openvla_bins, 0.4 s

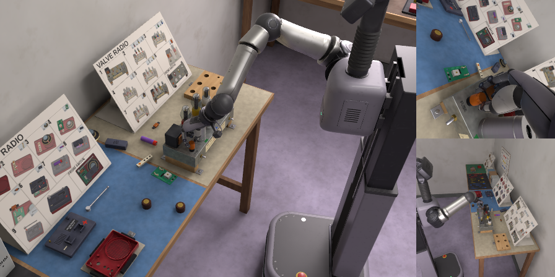R -56 15 1636, -1 71 71, -99 -11 9, 0, tips 1 30 104, 23 47 105, 6 37 58, -8 35 53. Base. Camera 1289, 1 -71 -71

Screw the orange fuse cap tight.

128 128 128 128 128 128 0 131 126 128 127 130 128 128 128 128 128 128 128 128 128 128
